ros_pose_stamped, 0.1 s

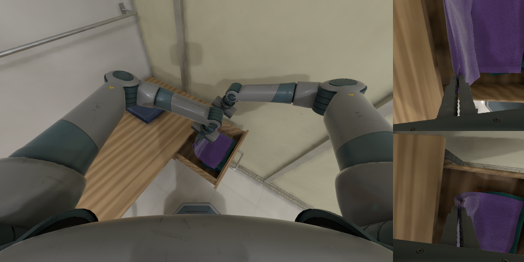R 674 -117 836, 16 25 -96, -54 -79 -29, 5. L 515 -7 836, 16 24 -96, -54 -79 -29, 5. Base. Head 0 54. Camera 130 -2 1482, 58 0 -82, 0 -100 0
right_pose: {position: {x: 0.6742, y: -0.1166, z: 0.8359}, orientation: {x: -0.944, y: 0.293, z: -0.042, w: 0.143}}
right_gripper: {position: 0.0055}
left_pose: {position: {x: 0.5151, y: -0.0073, z: 0.8358}, orientation: {x: -0.945, y: 0.292, z: -0.039, w: 0.141}}
left_gripper: {position: 0.0047}
base: {forward: 0.0000, left: 0.0000, turn_left: 0.000}
head: {pan: 0.001, tilt: 0.951}

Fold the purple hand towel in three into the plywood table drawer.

right_pose: {position: {x: 0.6740, y: -0.1175, z: 0.8292}, orientation: {x: -0.938, y: 0.291, z: -0.057, w: 0.179}}
right_gripper: {position: 0.0043}
left_pose: {position: {x: 0.5138, y: -0.0092, z: 0.8284}, orientation: {x: -0.939, y: 0.290, z: -0.050, w: 0.176}}
left_gripper: {position: 0.0000}
head: {pan: 0.001, tilt: 0.950}
